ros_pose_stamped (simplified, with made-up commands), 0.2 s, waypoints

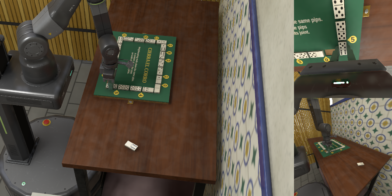R 353 56 30, 0 0 -100, 1 -100 0, 23. Base. Camera 659 -1175 1373, -8 66 -75, 99 13 1
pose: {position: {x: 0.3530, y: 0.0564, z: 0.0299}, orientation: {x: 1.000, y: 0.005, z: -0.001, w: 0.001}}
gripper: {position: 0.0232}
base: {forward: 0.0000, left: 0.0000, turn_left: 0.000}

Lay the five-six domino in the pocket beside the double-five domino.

pose: {position: {x: 0.3527, y: 0.0570, z: 0.0294}, orientation: {x: 1.000, y: 0.005, z: -0.001, w: 0.001}}
gripper: {position: 0.0382}
